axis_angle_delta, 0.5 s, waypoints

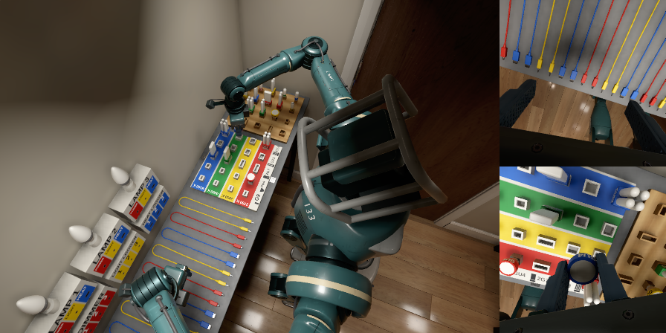R 419 -286 160, -1 0 -100, 40 -92 0, 33. L 394 314 234, 0 0 -100, 0 -100 0, 110. Base. Camera 169 322 1045, 16 -46 -87, -96 -27 -4

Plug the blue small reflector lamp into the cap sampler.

right position: 8.0 9.1 -1.2; rotation: 0.57 -0.82 0.12 0.3; gripper: 0.0
left position: 0.0 0.0 0.0
base: 0.0 0.0 0.0
